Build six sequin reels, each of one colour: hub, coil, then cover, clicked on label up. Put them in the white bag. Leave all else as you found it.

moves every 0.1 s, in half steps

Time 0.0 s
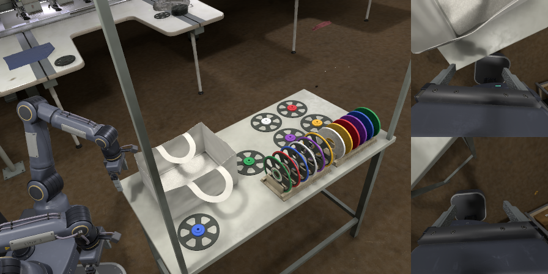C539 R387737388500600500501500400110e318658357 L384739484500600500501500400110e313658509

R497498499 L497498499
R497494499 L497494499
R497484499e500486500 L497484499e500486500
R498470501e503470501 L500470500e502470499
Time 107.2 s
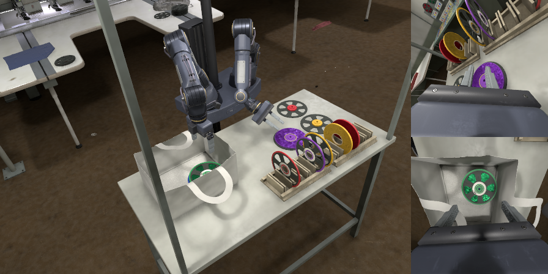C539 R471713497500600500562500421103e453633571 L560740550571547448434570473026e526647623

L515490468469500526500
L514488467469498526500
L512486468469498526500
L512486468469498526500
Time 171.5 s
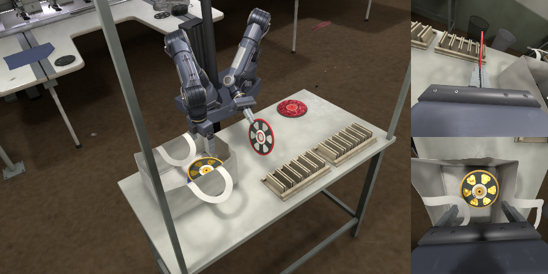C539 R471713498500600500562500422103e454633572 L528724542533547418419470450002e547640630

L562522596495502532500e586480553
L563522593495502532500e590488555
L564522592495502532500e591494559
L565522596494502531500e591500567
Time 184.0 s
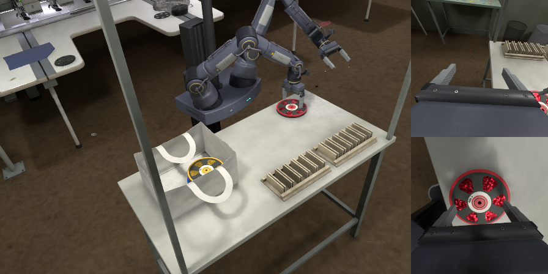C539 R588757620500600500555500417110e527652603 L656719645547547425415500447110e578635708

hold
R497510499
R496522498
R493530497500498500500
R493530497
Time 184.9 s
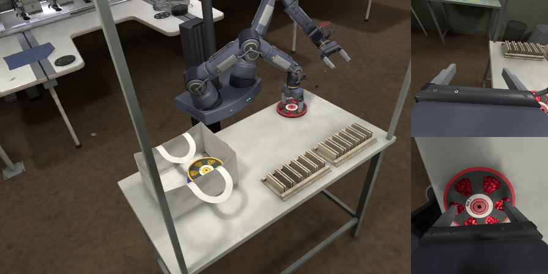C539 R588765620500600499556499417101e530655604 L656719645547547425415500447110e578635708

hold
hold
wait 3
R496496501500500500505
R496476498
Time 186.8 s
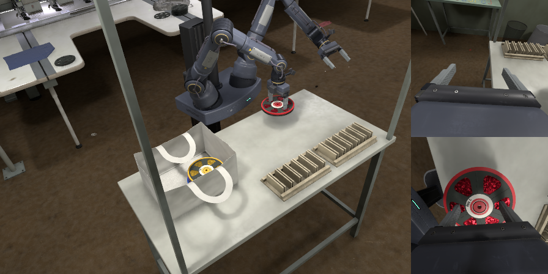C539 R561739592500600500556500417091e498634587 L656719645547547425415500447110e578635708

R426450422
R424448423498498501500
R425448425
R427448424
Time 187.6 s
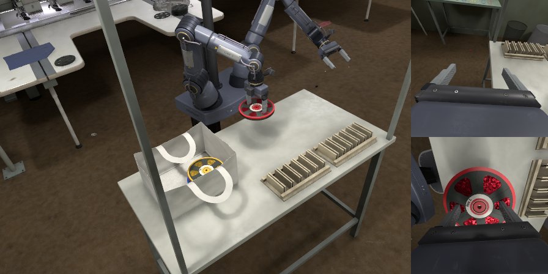C539 R533719562500600500558500419091e463626584 L656719645547547425415500447110e578635708

R425464421498498501500
R422476420
R419486415
R419496415500498500500
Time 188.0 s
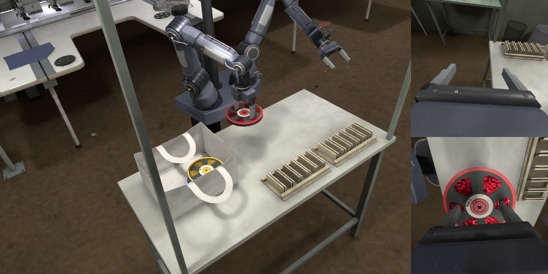C539 R515713544500600500559500419091e454626585 L656719645547547425415500447110e578635708

R419498415
R417498416
R420498417
R420498417498498501500
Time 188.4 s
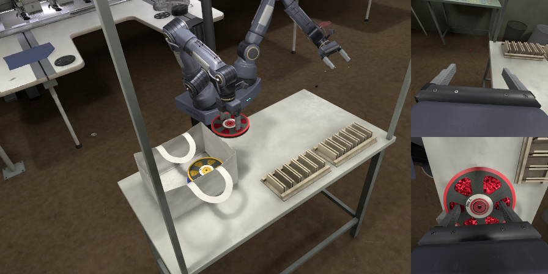C539 R498713526500600500560500420091e452627584 L656719645547547425415500447110e578635708

R420498417
R417498416
R418500418500498500500
R424500423
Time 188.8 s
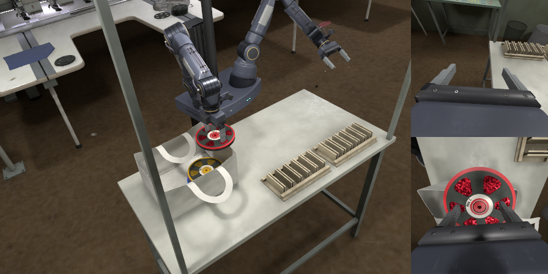C539 R481713509500600500561500421091e453630578 L656719645547547425415500447110e578635708

R435498433
R453496452e511514473
R473498475
R489498491
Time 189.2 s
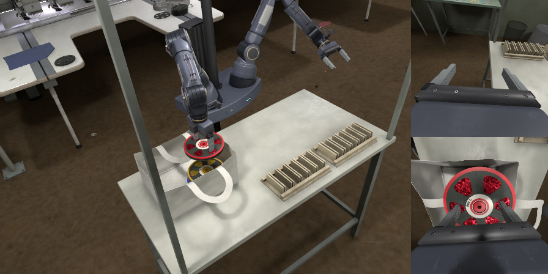C539 R471713498500600500562500421091e455633572 L656719645547547425415500447110e578635708

hold
hold
hold
R501512502
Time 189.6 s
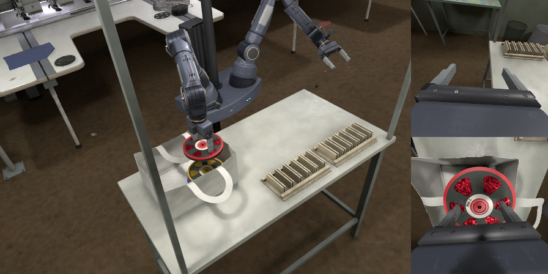C539 R471713498500600500562500421091e455633571 L656719645547547425415500447110e578635708

R501532502
R499564503
R498590501
R497606502
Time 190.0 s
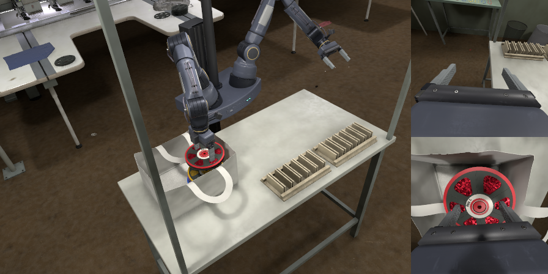C539 R471728498500600500562500421091e456635568 L656719645547547425415500447110e578635708

R498602501
R499584503
R499558503
R498532501
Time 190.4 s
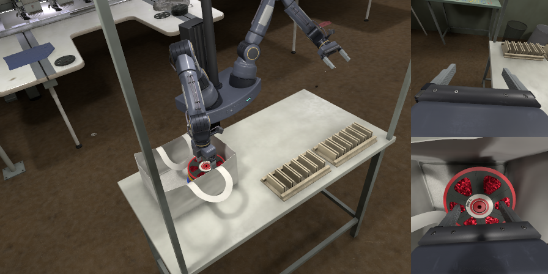C539 R471743498500600500562500421091e458640561 L656719645547547425415500447110e578635708

R498512501499500498512
R498502501
R499500503
hold
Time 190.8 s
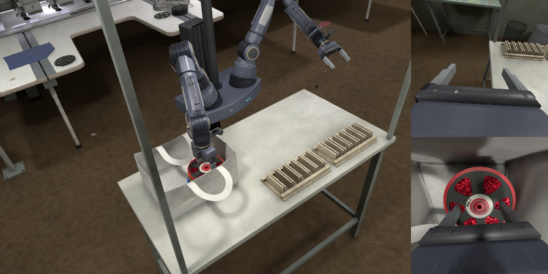C539 R471746498501600500562499421095e458641560 L656719645547547425415500447110e578635708

hold
R498498501
hold
R498496501
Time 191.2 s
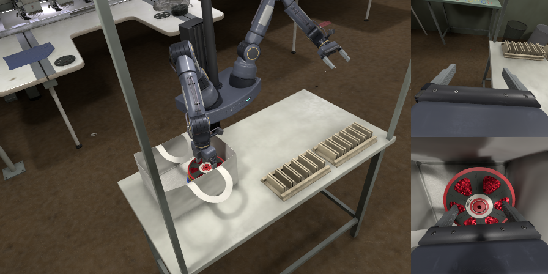C539 R471746498500600500562499421103e458641560 L656719645547547425415500447110e578635708

R498486501
R498464501
R498442501
R499416503
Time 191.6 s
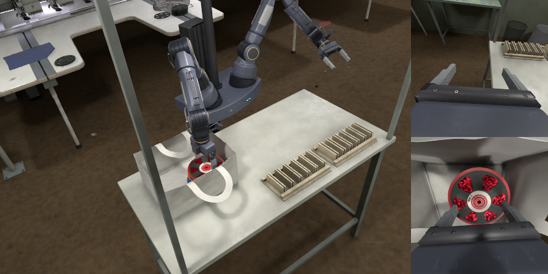C539 R471737498500600500562499421103e457639563 L656719645547547425415500447110e578635708

R501400502500500500507
R506392506
R512396511
R525406519
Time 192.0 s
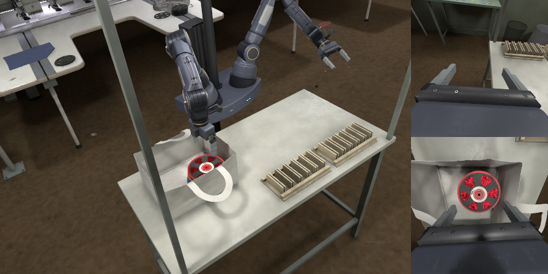C539 R473715499500600499562499421110e454633571 L656719645547547425415500447110e578635708

R540420526
R543434529
R536446524
R520462515
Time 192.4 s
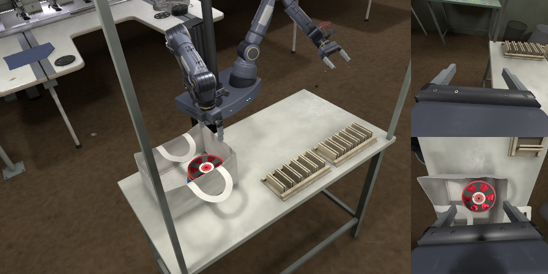C539 R481703504500600499562499421110e454630576 L656719645547547425415500447110e578635708

R507474507
R499486503
hold
hold
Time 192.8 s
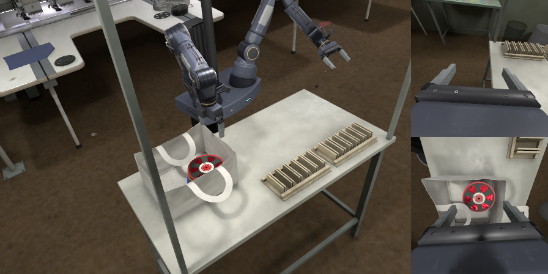C539 R481700504500600500561499421110e454630577 L656719645547547425415500447110e578635708

R498500501
hold
hold
hold
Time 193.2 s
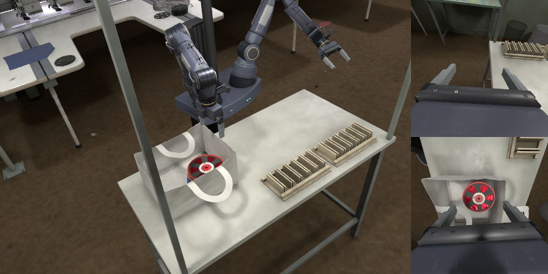C539 R481700504500600500562499421110e454630577 L656719645547547425415500447110e578635708

R499500503
hold
hold
hold
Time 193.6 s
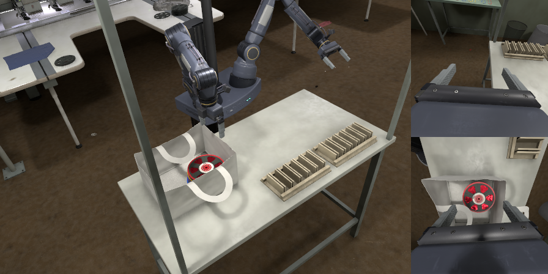C539 R482700504500600500562499421110e454630577 L656719645547547425415500447110e578635708

hold
hold
hold
hold
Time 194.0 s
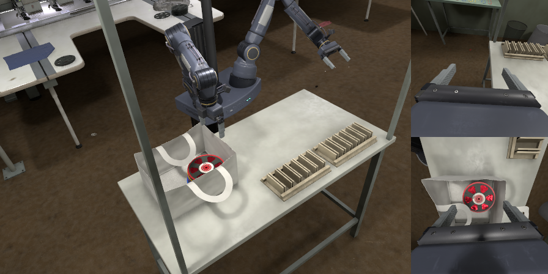C539 R482700504500600500562499421110e454630577 L656719645547547425415500447110e578635708

hold
hold
hold
hold
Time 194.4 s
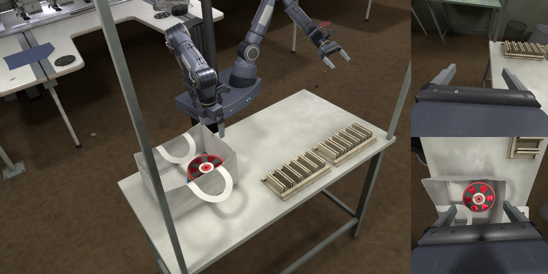C539 R482700504500600500562499421110e454630577 L656719645547547425415500447110e578635708

hold
hold
hold
hold
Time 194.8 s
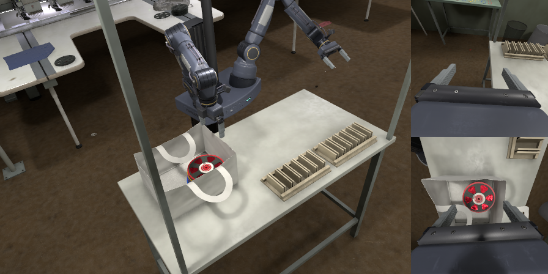C539 R482700504500600500562499421110e454630577 L656719645547547425415500447110e578635708

done
